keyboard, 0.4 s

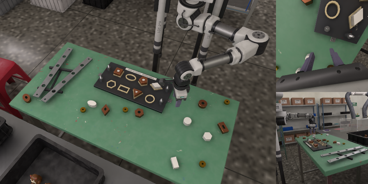R 196 926 613, 0 100 0, -7 0 100, 51. Base. Camera 1023, 0 81 58, 100 0 0

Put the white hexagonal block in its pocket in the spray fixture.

> d67 f3 s72 e3
